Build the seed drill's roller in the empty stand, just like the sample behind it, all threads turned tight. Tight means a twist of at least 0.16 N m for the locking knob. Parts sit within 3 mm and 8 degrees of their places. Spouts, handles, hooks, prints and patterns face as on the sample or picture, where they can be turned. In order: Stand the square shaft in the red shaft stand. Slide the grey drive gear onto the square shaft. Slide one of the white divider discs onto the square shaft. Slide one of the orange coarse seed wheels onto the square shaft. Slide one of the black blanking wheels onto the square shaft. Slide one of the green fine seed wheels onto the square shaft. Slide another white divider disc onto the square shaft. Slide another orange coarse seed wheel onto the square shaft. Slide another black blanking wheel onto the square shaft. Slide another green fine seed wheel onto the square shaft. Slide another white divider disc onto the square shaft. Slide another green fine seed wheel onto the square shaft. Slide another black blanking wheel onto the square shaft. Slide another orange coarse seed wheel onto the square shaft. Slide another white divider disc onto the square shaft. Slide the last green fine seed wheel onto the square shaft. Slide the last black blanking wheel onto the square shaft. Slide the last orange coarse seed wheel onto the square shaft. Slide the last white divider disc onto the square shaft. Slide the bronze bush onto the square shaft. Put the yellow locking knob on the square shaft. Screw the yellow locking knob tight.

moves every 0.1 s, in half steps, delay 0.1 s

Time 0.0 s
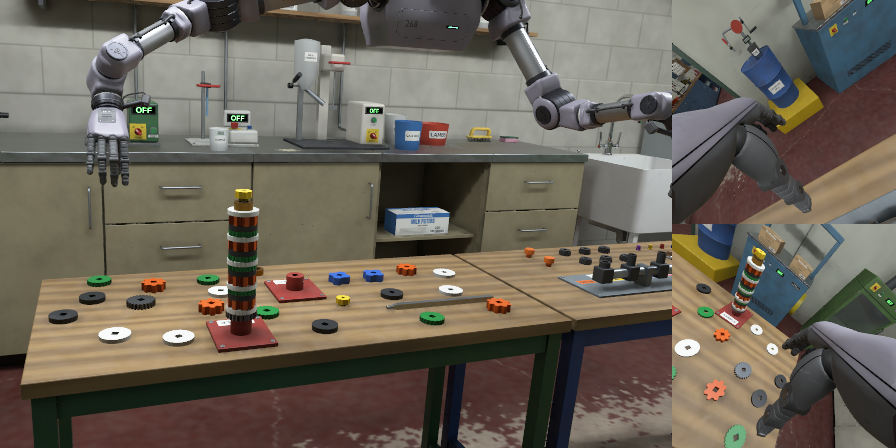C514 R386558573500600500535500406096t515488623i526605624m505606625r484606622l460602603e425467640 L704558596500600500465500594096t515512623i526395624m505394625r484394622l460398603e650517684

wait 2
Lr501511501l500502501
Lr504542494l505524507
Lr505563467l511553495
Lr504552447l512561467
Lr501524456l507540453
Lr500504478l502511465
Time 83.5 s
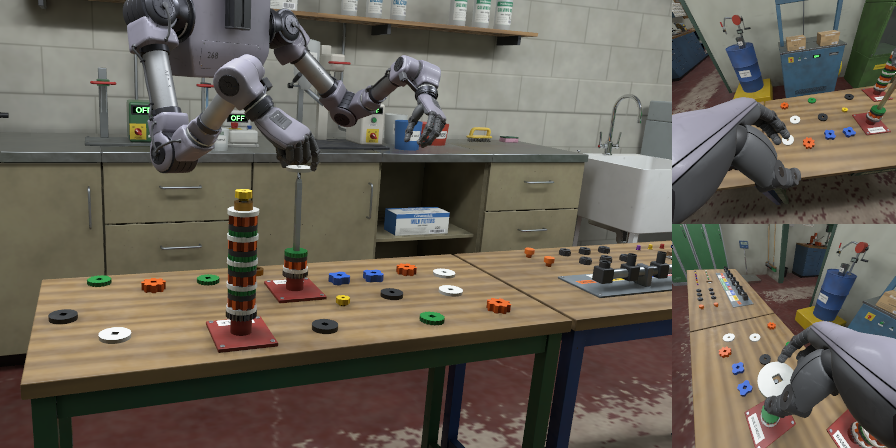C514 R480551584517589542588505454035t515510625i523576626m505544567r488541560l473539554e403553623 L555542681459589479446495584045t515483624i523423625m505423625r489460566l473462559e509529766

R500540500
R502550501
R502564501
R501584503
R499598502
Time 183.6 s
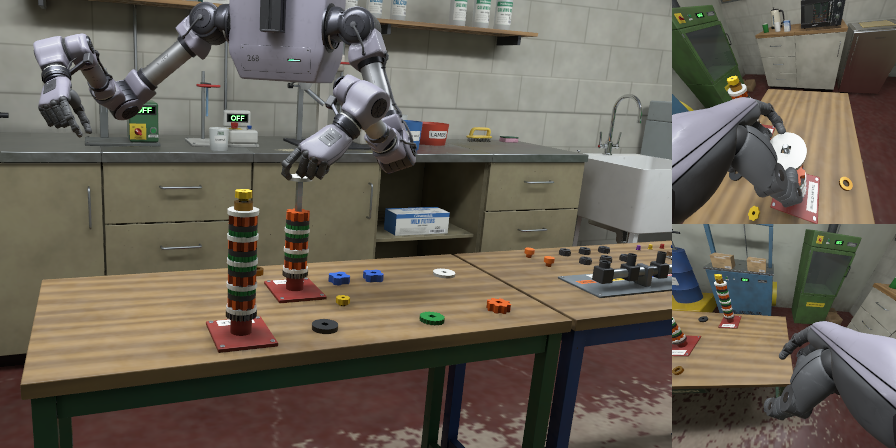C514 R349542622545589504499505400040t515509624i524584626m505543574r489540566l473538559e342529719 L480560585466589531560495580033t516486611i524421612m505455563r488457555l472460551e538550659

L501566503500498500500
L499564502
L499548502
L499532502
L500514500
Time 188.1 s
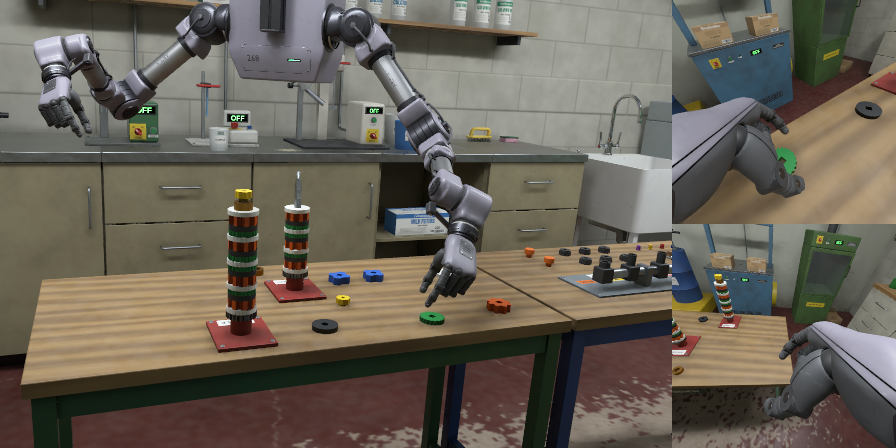C514 R349542622545589504499505400040t515509624i524584626m505543574r489540566l473538559e342529719 L553612553454589500490495599043t515493624i524413626m505456574r489460566l473462559e557537650

L509522497
hold
hold
hold
L500514500498498499500i500501500
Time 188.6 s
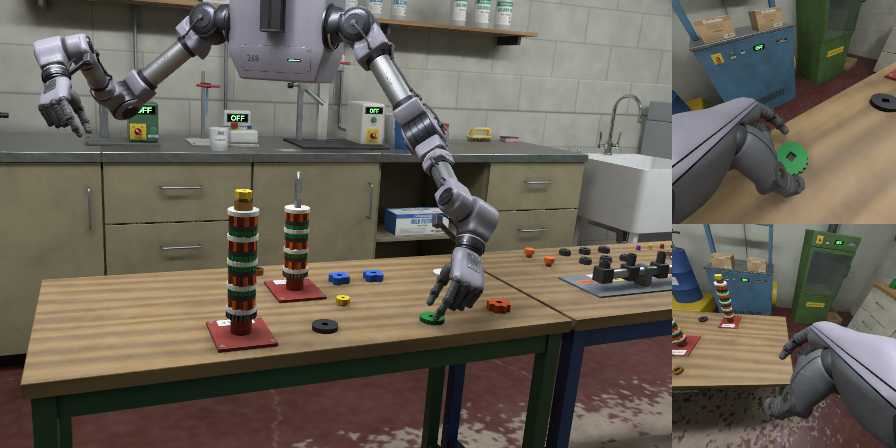C514 R349542622545589504499505400040t515509624i524584626m505543574r489540566l473538559e342529719 L555616553454589500490495599043t515493624i524413626m505456574r489460566l473462559e556537647

L497526501t500496500i500504500
L497524501
L498512499i500504500
L503506499t500497500i500505500
hold
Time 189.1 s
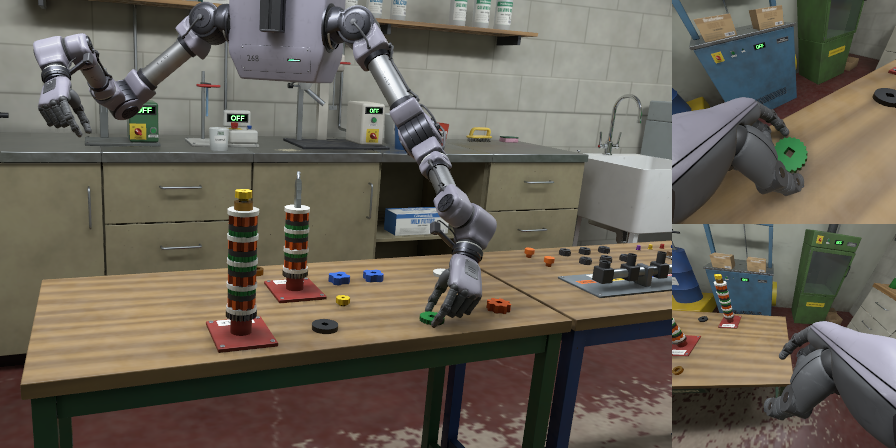C514 R349542622545589504499505400040t515509624i524584626m505543574r489540566l473538559e342529719 L555620552455589499489496599039t516491624i524418626m505456574r489460566l473462559e553537645

Li500505500
Li500505500
Lt499496500
Li500505500
Lt499496500i500505500
Lt499496500i500505500
Lt499496500i500506500
Lt499495500i500506500
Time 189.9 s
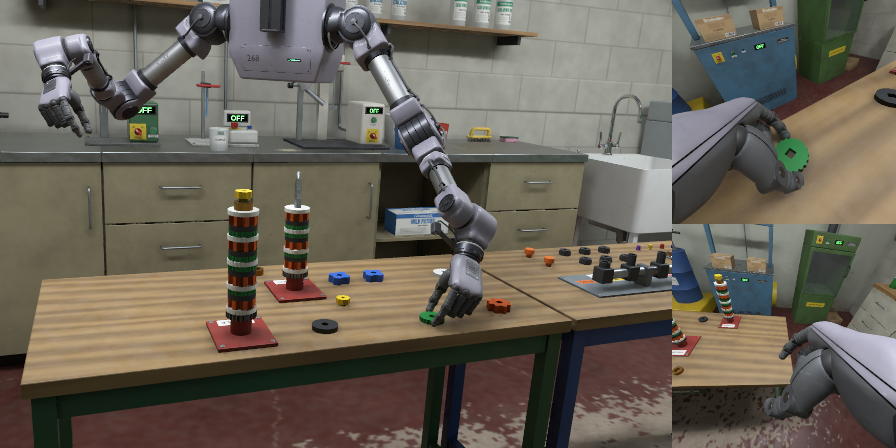C514 R349542622545589504499505400040t515509624i524584626m505543574r489540566l473538559e342529719 L555620552455589499489496599033t516489624i523424626m505456574r489460566l473462559e553537645

Li500507500
L499502504t499498500i500504499
L499494504t499493499i499508498m500500498r500500498l500500499
L498482503t500492499i499508498m500500497r500500497l500500497
L489462505500502500500t501491499i499508498m500500497
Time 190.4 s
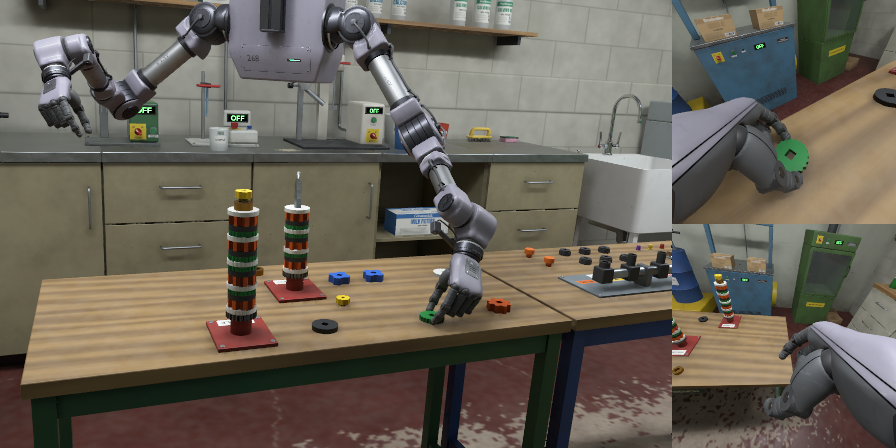C514 R349542622545589504499505400040t515509624i524584626m505543574r489540566l473538559e342529719 L555618553455589499489496599031t514488624i523427626m505456573r489460565l473462558e554537647

L479446510m500500497r500500497
L458432520502504501500m500500497r500500497l500500498
L441420527502508501500t502492500m500500497l500500498
L431414531500512500500m500500497r500500497l500500498
L428416531499514502500
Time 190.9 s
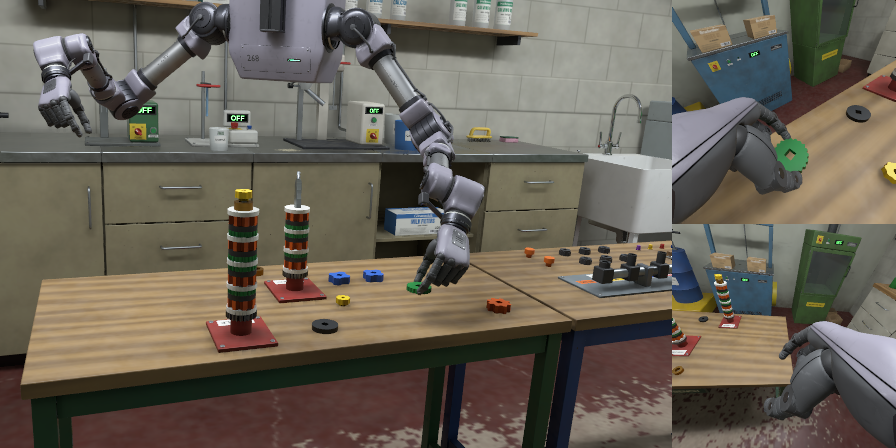C514 R349542622545589504499505400040t515509624i524584626m505543574r489540566l473538559e342529719 L544600558456590502494495600031t515488624i523427625m505456568r489460561l473462555e564536661

L427416530501514503500m500500497r500499498l500499498
L426416532501516503500
L424418533502518501500
L424420533500518500500i499508499m500499499r500499499l500499499
L424420531499516502500
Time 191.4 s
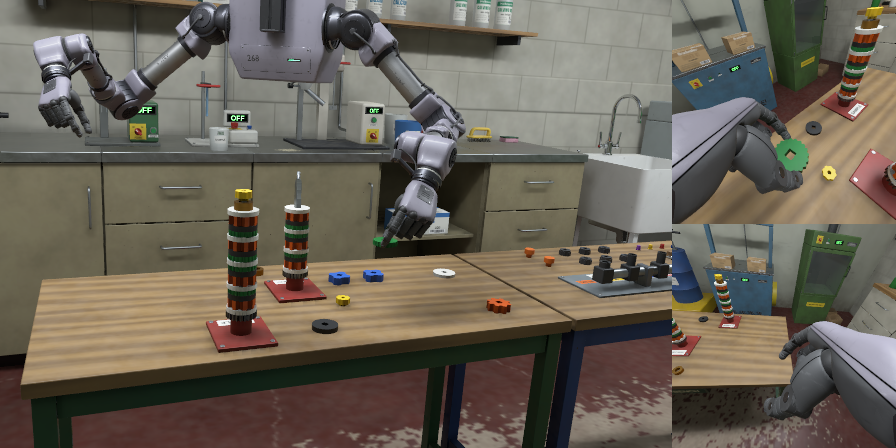C514 R349542622545589504499505400040t515509624i524584626m505543574r489540566l473538559e342529719 L525580566456589507507495600031t515488625i523427625m505456565r488459558l473461552e572531666

L423418532501516503500
L423422532502516501500
L422420534502516501500
L421424531502514501500
L423426532502512501500
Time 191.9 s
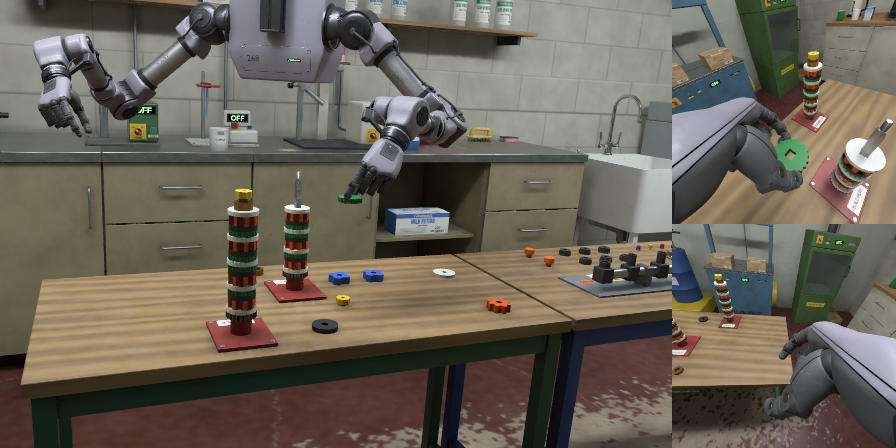C514 R349542622545589504499505400040t515509624i524584626m505543574r489540566l473538559e342529719 L505559575457589513520495598031t515488625i523427626m505455564r488458558l472461552e570532664

L428434528500510500500
L443448524
L459466518
L473480511
L488492504
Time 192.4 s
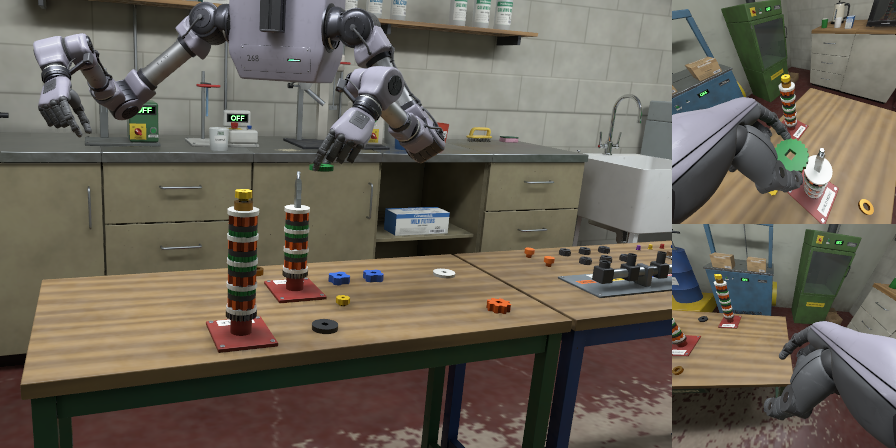C514 R349542622545589504499505400040t515509624i524584626m505543574r489540566l473538559e342529719 L492547581458589515524495597031t515488625i523427626m505455564r488458558l472461552e556542661

hold
L500500500
hold
L497500501
L491500503
L481500507
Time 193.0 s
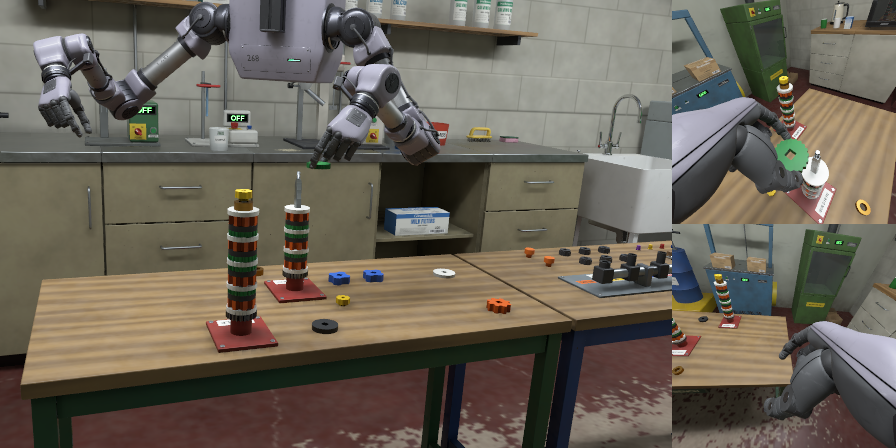C514 R349542622545589504499505400040t515509624i524584626m505543574r489540566l473538559e342529719 L491547581458589515524495597031t515488625i523427626m505455564r488458558l472461552e553544660

L464500510499498502500
L452502514t503492499
L455508513500498500500
L467514509501496498500
L485522504
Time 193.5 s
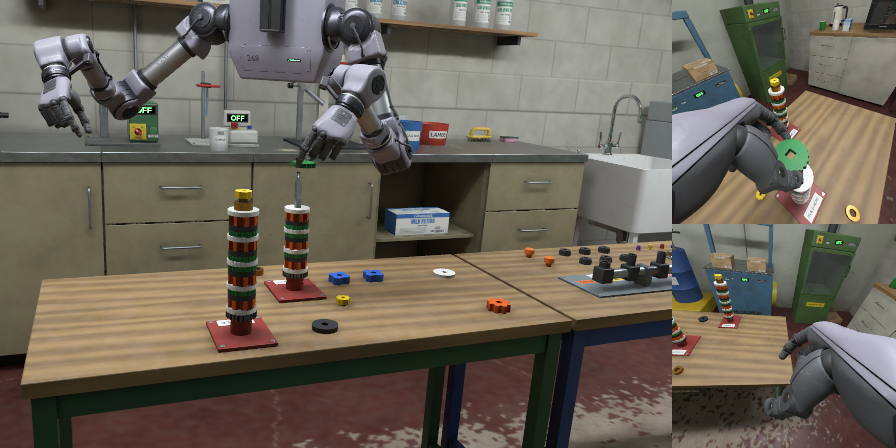C514 R348542622545589504499505400040t515509624i524584626m505543574r489540566l473538559e342529719 L482548584457589514523496597032t517488624i523427626m505455564r488458558l472461552e530553663

L493528503
L500532500
L500536500t500492500
L503544499
L502552501
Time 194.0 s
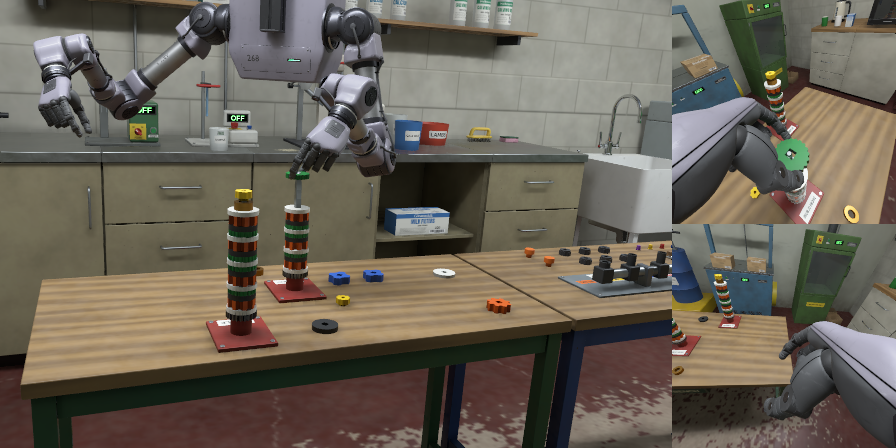C514 R349542622545589504499505400040t515509624i524584626m505543574r489540566l473538559e342529719 L480556584457589514522495598032t517488624i523427626m505455564r488458558l472461552e527555669

L502558501
L502560501
L502548501
L502532501
L500514500
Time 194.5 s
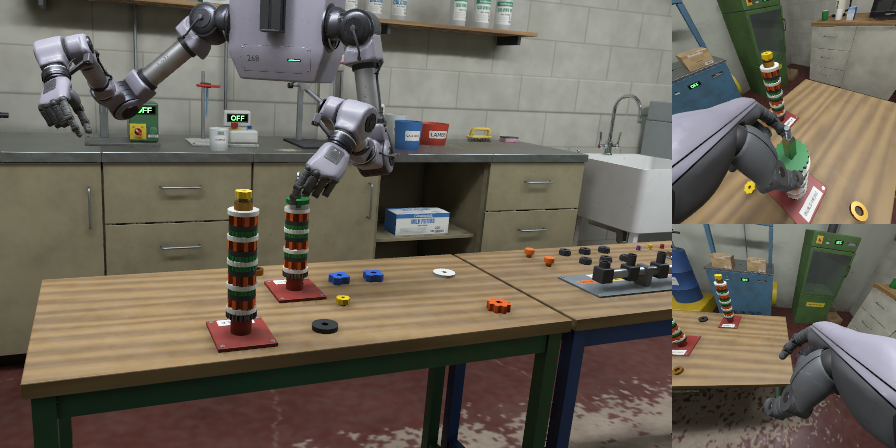C514 R349542622545589504499505400040t515509624i524584626m505543574r489540566l473538559e342529719 L481569585457589514522495598032t516488625i523427626m505455564r488458558l472461552e527556675

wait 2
L500500500t500494499i499506499
L501496498t500498500i500502500
L508490498t500501500i500499500
L517484497
L529476493t500501500i500499500
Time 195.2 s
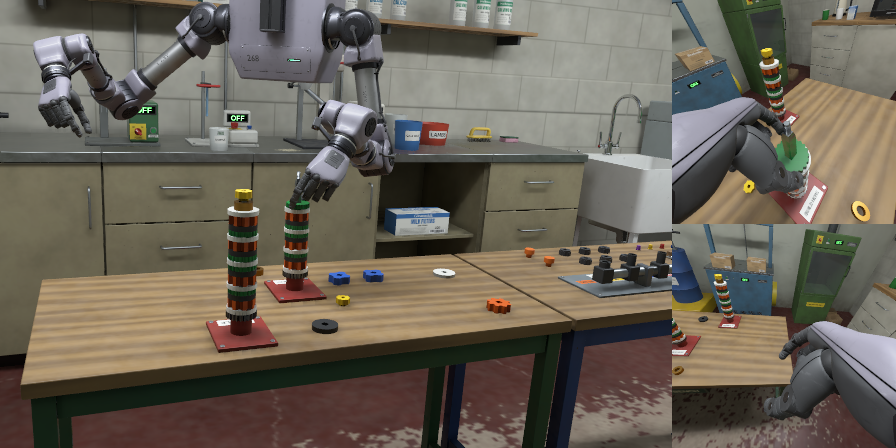C514 R348542622545589504499505400040t515509624i524584626m505543574r489540566l473538559e342529719 L482569584457589514521495598034t516489625i523426626m505455564r488458558l472461552e530556674

L539470488t500501500i500499500
L543482479t500503500i501494500m500501504r500501503l500501503
L540508466500496500500t500506500i501490500m500500506r500501505l500501505
L535538451500492500500t500504500i501492500m500501507r500501506
L530560438499488502500t499501500m500500505r500501505l500501504
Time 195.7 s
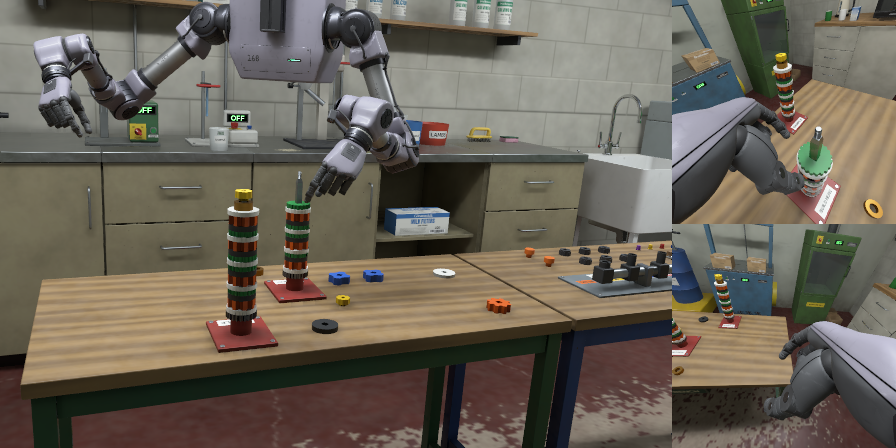C514 R349542622545589504499505400040t515509624i524584626m505543574r489540566l473538559e342529719 L491567579457589513520495598041t516493625i524418626m505456569r489459561l473462556e545550668

L525574427499484502500t499498500m500500504l500501503
L521578422500480500500t499497500m500500502r500500502
L516580419498476499500t500498500r500500501
L513578417498476499500m500500501
L509576415498476499500
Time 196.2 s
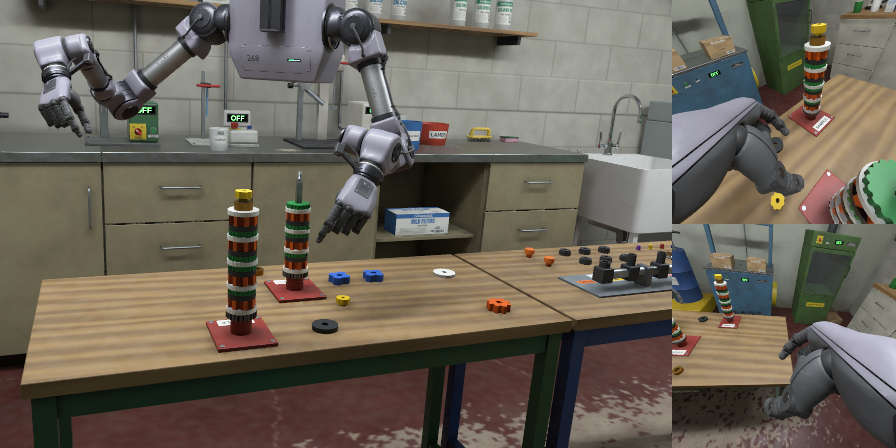C514 R349542622545589504499505400040t515509624i524584626m505543574r489540566l473538559e342529719 L497586559454589506504495600040t515491625i524416626m505456574r489460566l473463559e534551659

L507574411498476499500
L507576415498478499500
L504580423498482499500
L501580445499486497500
L500574468499492497500
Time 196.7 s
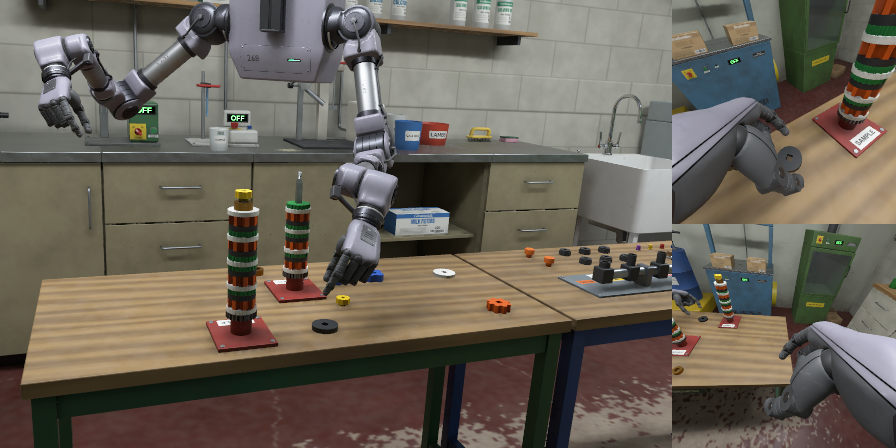C514 R349542622545589504499505400040t515509624i524584626m505543574r489540566l473538559e342529719 L499603540454589499488495599040t515491625i524416626m505456574r489460566l473463559e523548646

L498556489
L498538496498498499500
L498518499
hold
hold
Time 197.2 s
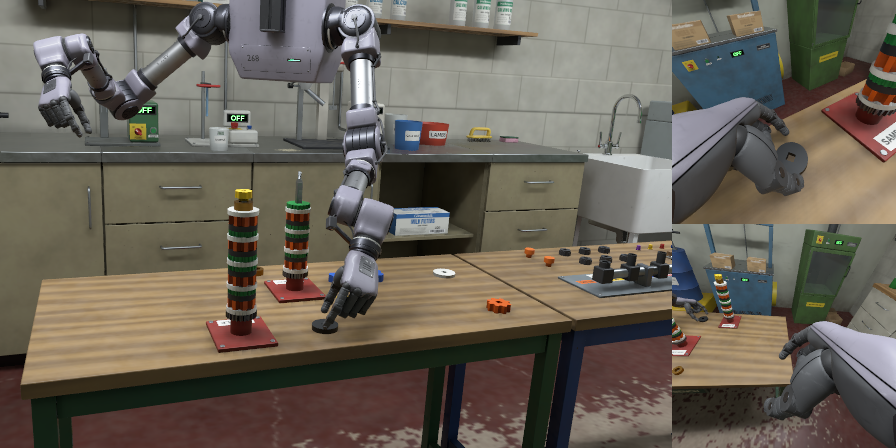C514 R349542622545589504499505400040t515509624i524584626m505543574r489540566l473538559e342529719 L499616535454589497484495599040t515491625i524416626m505456574r489460566l473463559e517544638

L500512500i500501500
L500524500t500497500i500504500
L500524500
L502514501t500497500i500504500
Lt500497500i500505500
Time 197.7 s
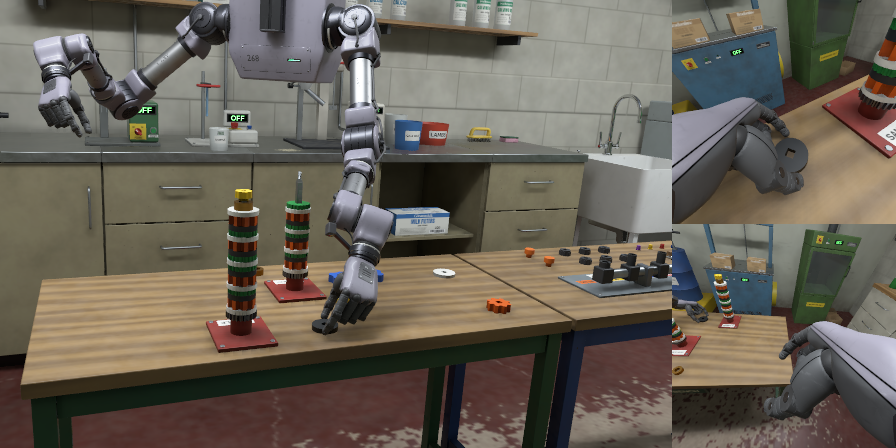C514 R349542622545589504499505400040t515509624i524584626m505543574r489540566l473538559e342529719 L499619535454589497484495599037t515490625i524419626m505456574r489460566l473463559e516543636

L499504502i500505500
Li499506500
Lt499496500i499506500
Li499506500
Lt499500500i500502500
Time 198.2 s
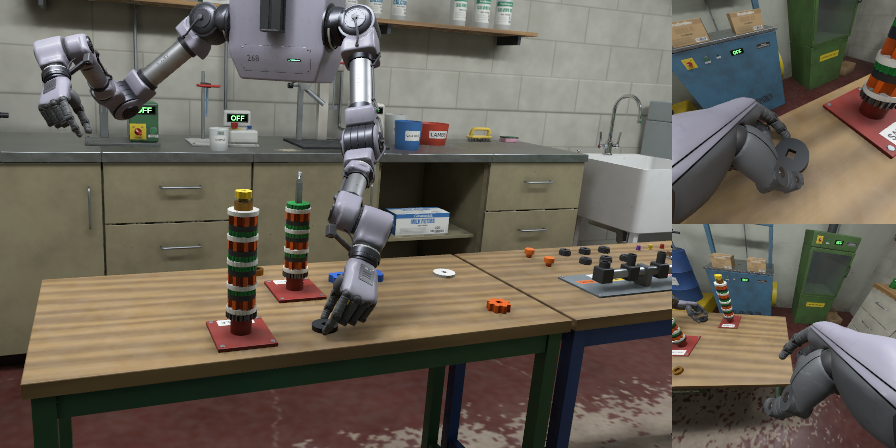C514 R349542622545589504499505400040t515509624i524584626m505543574r489540566l473538559e342529719 L499619535454589497484496599033t515489625i523426626m505456574r489460566l473463559e516543635

Lt500496500i500506499m500500499
L499502504t500492499i499508498m500500497r500500497l500500498
L499494504
L499482504t500492499i499508498m500500497r500500497l500500497
L499460509500502500500t501491500m500500497r500500497
L498440518500504500500
L498422532500510500500t501492500m500500497r500500497l500500498
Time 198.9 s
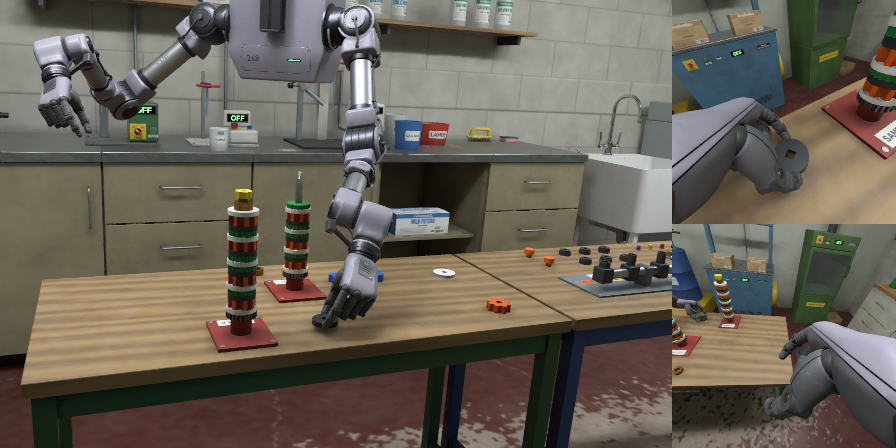C514 R349542622545589504499505400040t515509624i524584626m505543574r489540566l473538559e342529719 L499616536455589497484495599032t515488624i523427625m505456570r489460562l473463556e517545639

L495412543500518500500
L495406550500526500500m500500497r500499498l500500498
L493404553502530501500
L492406555502532501500t502492499m500500497r500499498l500499499
L489404555502534501500
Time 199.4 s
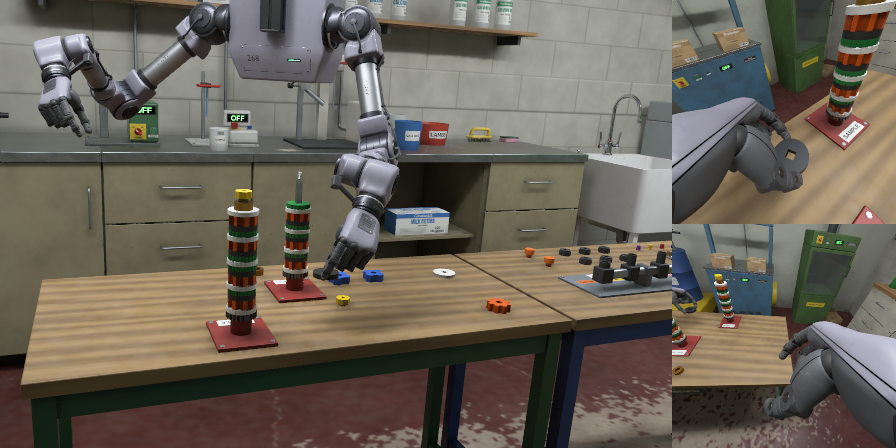C514 R349542622545589504499505400040t515509624i524584626m505543574r489540566l473538559e342529719 L498591549456589505503495600032t515488625i523427625m505456566r488459559l473463554e532550652

L491408557502536501500
L491408557501536503500r500499500l500499499
L488408557501536503500
L487408559502534501500
L484410559502528501500
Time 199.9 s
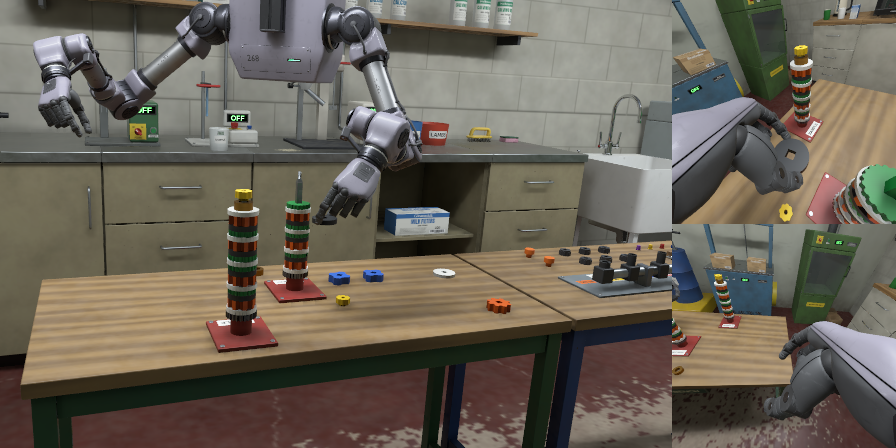C514 R349542622546589504499505400040t515509624i524584626m505543574r489540566l473538559e342529719 L495568564459589518532496595032t515488624i523427625m505456564r488458558l473461553e547545654

L483414558502524501500
L479424553502518501500
L479440542502512501500
L483460529
L488476518
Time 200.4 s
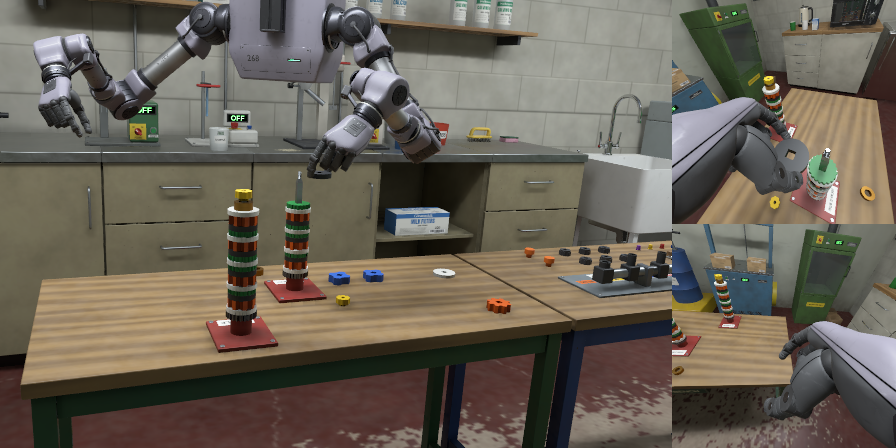C514 R349542622545589504499505400040t515509624i524584626m505543574r489540566l473538559e342529719 L491549577462589524546495588032t515488624i523427625m505456564r488458558l473461552e555540653

L492490509
hold
hold
hold
L492500504
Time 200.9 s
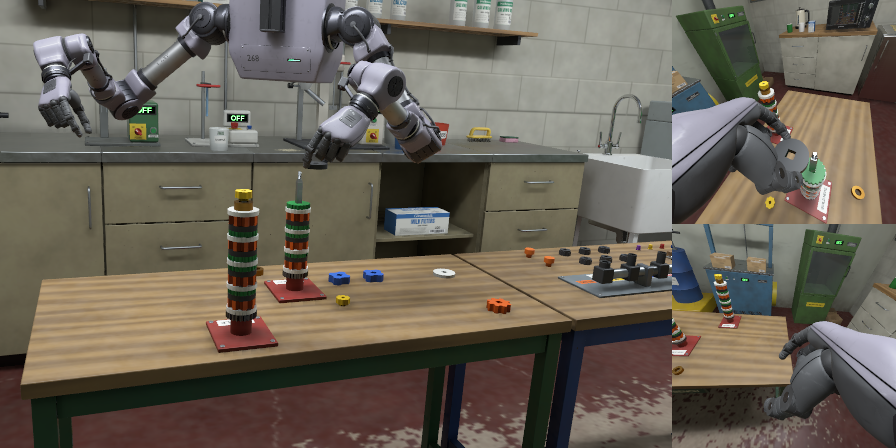C514 R349542622545589504499505400040t515509624i524584626m505543574r489540566l473538559e342529719 L489547579462589525547495588032t515488624i523427625m505456564r488458558l473461552e554540653

L481500511
L465500520
L457504524
L468512519500498500500
L482522512
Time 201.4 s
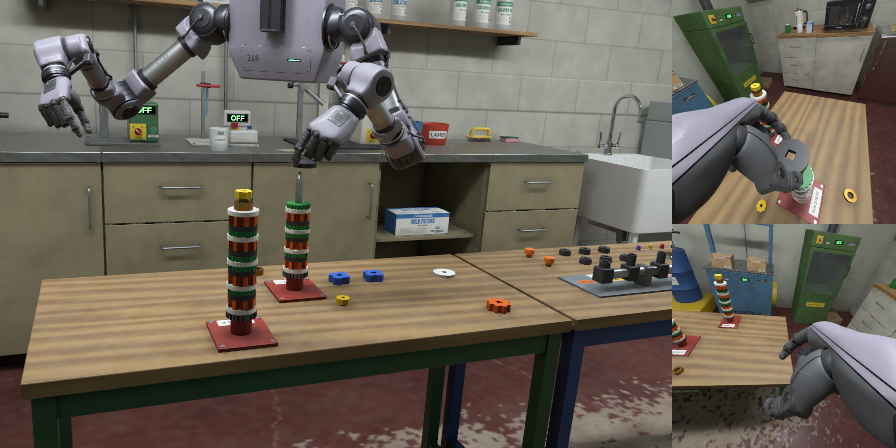C514 R349542622545589504499505400040t515509624i524584626m505543574r489540566l473538559e342529719 L482548583462589525547495588032t515488624i523427625m505456564r488458558l473461552e545546655

L495528504
L497534501
L500538500
L499544502
L500554500
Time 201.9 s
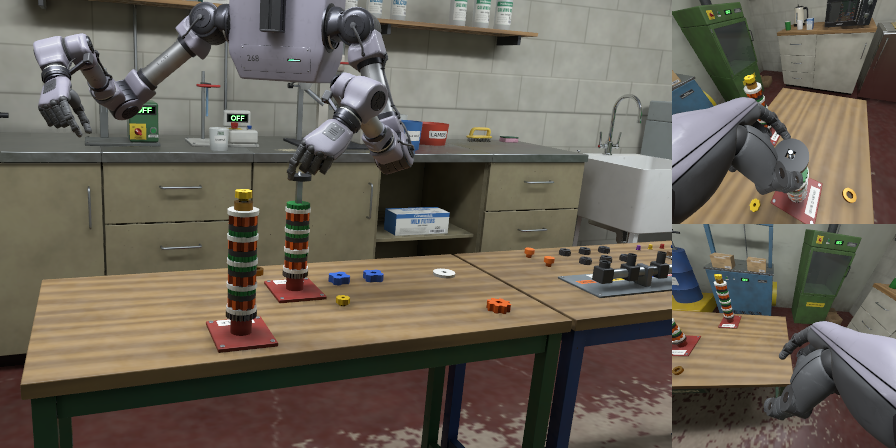C514 R349542622545589504499505400040t515509624i524584626m505543574r489540566l473538559e342529719 L481557584462589525546495589032t515488624i523427625m505456564r488458558l473461552e538551661

L499562502
L499552502
L500534500
L501516498
hold
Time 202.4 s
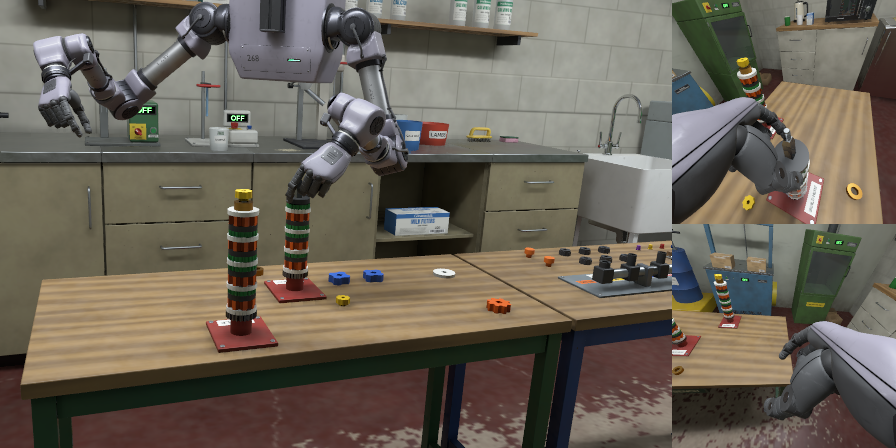C514 R349542622545589504499505400040t515509624i524584626m505543574r489540566l473538559e342529719 L481568584462589525546495589032t515488624i523427625m505456564r488458558l473461552e535553666

L500500500
hold
Lt501494500i500506499
L500498500t500498500i500502500
L500496500t500501500i500499500
L507490497
L514484493t500501500i500499500
L523476487t500501500i500499500
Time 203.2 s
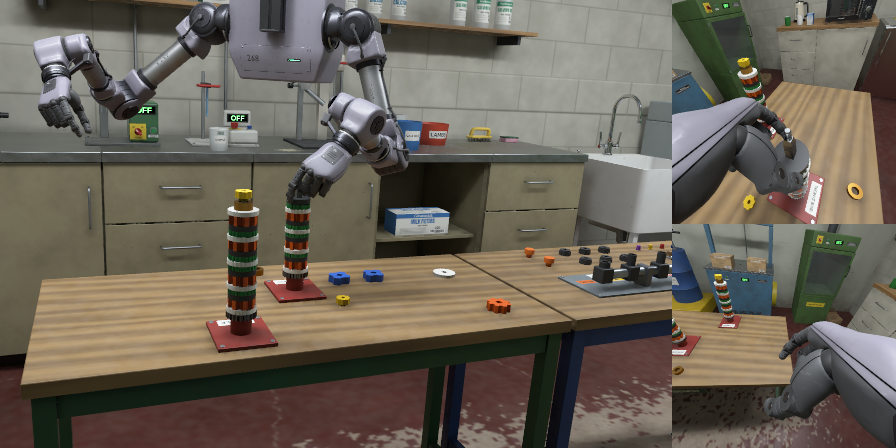C514 R349542622545589504499505400040t515509624i524584626m505543574r489540566l473538559e342529719 L482566584462589525546495589034t515490624i523426626m505456564r488458558l473461552e538552665

L532474485t500503500i500496500m500500501r500500501l500500501
L543482486500498500500t500505500i501490500m500501505r500501504l500501504
L557496488500494500500t500504500m500500506r500502506l500501505
L576514491500486500500t500501500m500500506r500502506l500501505
L595526492500476500500t500498500m500500505r500501504
